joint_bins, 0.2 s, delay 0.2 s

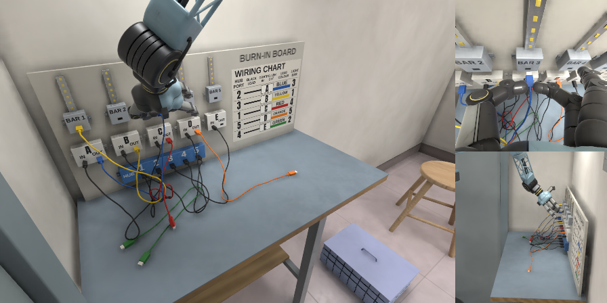R joints -7 70 42 97 48 -57 29, 813 415 264, 76 4 -65, 14 -98 11, 7, tips 0 -18 159, 30 97 175, 0 13 160, -30 97 175. Torso joints 774. Camera 146 393 505, 83 -22 -51, -27 -96 -3

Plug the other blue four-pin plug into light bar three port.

131 128 129 127 128 136 126 0 128 128 128 128 128 128 128 128 128 128 128 128 128
